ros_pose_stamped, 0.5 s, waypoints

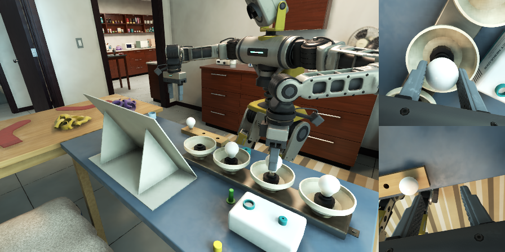R 420 -200 173, 0 0 -100, 33 -94 0, 53. L 389 375 115, 0 0 -100, 81 59 0, 43. Base. Camera 823 706 450, -42 -81 -40, -88 48 -4
right_pose: {position: {x: 0.4196, y: -0.1999, z: 0.1725}, orientation: {x: -0.986, y: -0.169, z: 0.001, w: 0.002}}
right_gripper: {position: 0.0534}
left_pose: {position: {x: 0.3889, y: 0.3748, z: 0.1148}, orientation: {x: -0.451, y: -0.892, z: 0.001, w: 0.001}}
left_gripper: {position: 0.0434}
base: {forward: 0.0000, left: 0.0000, turn_left: 0.000}

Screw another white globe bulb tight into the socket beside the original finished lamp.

right_pose: {position: {x: 0.4072, y: -0.1766, z: 0.1607}, orientation: {x: -0.931, y: -0.364, z: 0.001, w: 0.001}}
right_gripper: {position: 0.0564}
left_pose: {position: {x: 0.3887, y: 0.3738, z: 0.1138}, orientation: {x: -0.750, y: -0.662, z: 0.000, w: 0.001}}
left_gripper: {position: 0.0385}
base: {forward: 0.0000, left: 0.0001, turn_left: 0.000}
